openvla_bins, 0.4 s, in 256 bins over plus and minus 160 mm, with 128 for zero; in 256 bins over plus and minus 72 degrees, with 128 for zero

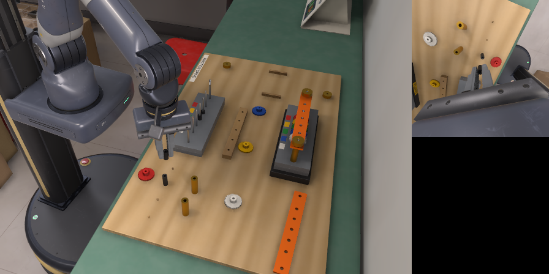R -91 33 822, -1 72 69, -96 19 -20, 11. Base. Camera 1521, 0 -72 -70

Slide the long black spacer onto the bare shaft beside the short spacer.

153 61 158 128 128 128 0 128 128 128
